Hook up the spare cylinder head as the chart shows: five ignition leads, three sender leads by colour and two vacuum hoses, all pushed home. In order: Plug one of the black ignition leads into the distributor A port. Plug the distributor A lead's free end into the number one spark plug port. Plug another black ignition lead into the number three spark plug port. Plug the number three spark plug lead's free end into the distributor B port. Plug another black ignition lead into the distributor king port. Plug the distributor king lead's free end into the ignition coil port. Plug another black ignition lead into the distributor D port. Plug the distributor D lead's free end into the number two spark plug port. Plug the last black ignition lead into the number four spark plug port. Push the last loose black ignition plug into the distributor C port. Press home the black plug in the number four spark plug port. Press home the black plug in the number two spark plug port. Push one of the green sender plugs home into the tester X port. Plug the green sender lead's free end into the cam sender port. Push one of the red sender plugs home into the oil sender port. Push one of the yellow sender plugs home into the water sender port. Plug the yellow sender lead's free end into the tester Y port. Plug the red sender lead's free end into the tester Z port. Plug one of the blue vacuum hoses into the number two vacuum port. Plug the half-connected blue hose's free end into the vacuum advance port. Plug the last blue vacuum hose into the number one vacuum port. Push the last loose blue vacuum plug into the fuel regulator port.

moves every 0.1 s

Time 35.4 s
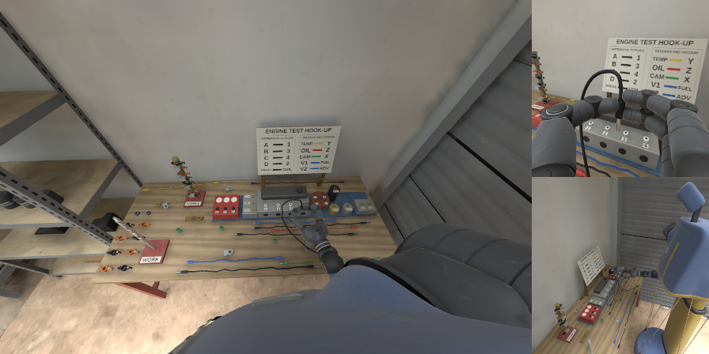C549 R543677359468502595595500532004t500486657i515512659m485514660e577663168

R527460510498492499500e537504516
R542466515497488498500e542510529
R551471518496486497500e542516541
R552473519495485497500e541519552
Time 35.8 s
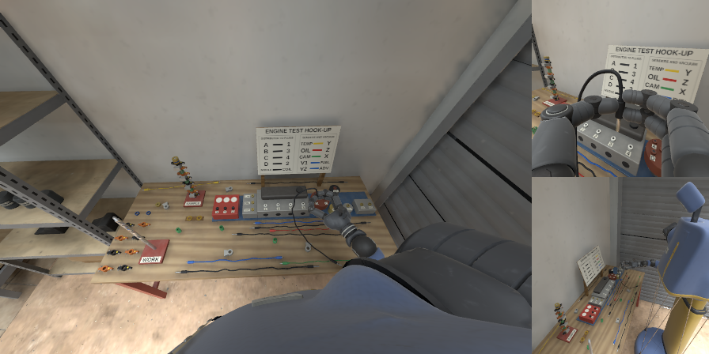C549 R561661364452508587588499548004t500486657i515512659m485514660e593666179

R553473520495484497500e541521564
R552477521495485497500e543519571
R544494525496486497500e547510565
R533513529498488499500e552497552
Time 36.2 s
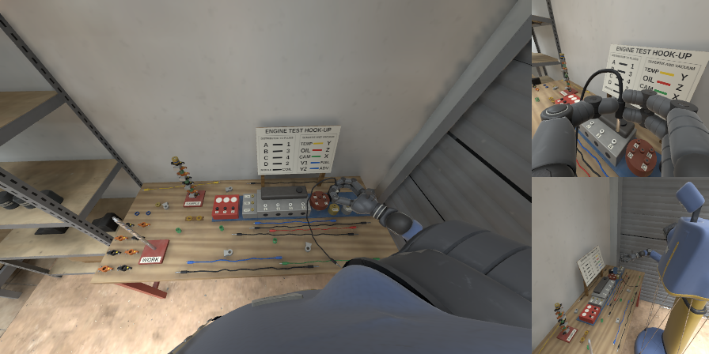C549 R581656373436515575576499565004t500486657i515512659m485514660e610674204

R521532533501491501500e543493540
R511546535503493503500
R506552537504494504500
R506552537504495504500
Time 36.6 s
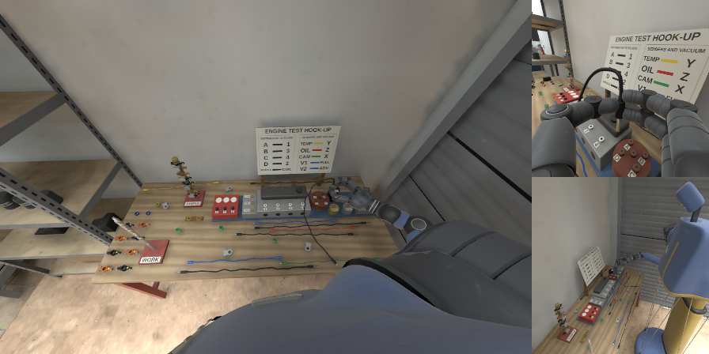C549 R585675388427508568568500573004t500486657i515512659m485514660e621673221

R506552537503495504500
R505553534503495504500
R500550531503496502500
R493544526503498500500
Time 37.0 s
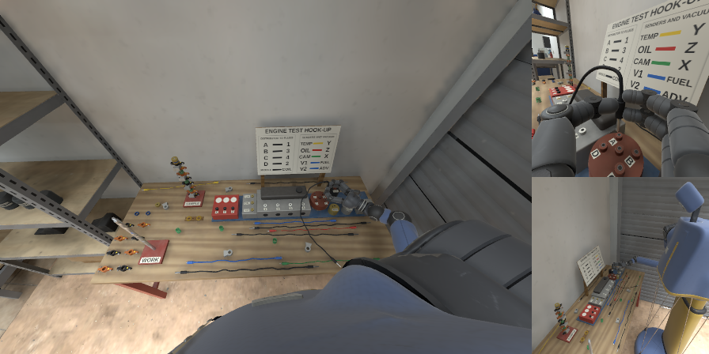C549 R586697402422500563563499578004t500486657i515512659m485514660e625675240

R484532522503499498500
R479521518502500497500
R482512512
R488507507500501498500
